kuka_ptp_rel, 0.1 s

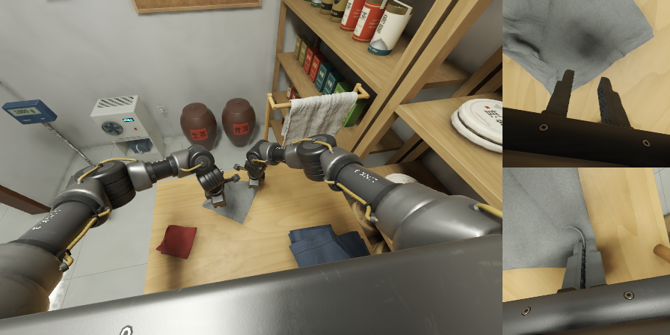R joints 62 1 -111 44 -48 -14 59, 592 -94 826, 21 0 -98, 95 -23 20, 2. L joints 60 11 -90 80 -72 -30 69, 481 63 901, 8 -6 -100, -99 -9 -7, 31. Torso joints 938. Base. Head -9 54. Camera 122 -11 1623, 58 -9 -81, -15 -99 0

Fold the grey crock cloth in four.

R: PTP_REL {A1 -0.06, A2 -0.09, A3 -0.04, A4 -0.24, A5 0.06, A6 0.10, A7 -0.09}
R: GRIP(2.7)
L: PTP_REL {A1 0.29, A2 -0.96, A3 -0.90, A4 -0.57, A5 -0.08, A6 0.76, A7 4.30}
